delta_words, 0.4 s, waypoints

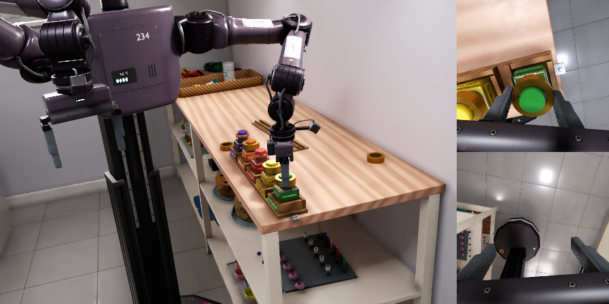R -292 279 777, 0 100 0, -87 0 -50, 110. L 109 538 1135, 0 100 0, -8 0 -100, 57. Base. Camera 639, -4 36 93, 100 10 0

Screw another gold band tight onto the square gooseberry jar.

R right 0 tipaway 0 L right 1 ccw 3 open 14 B500500500
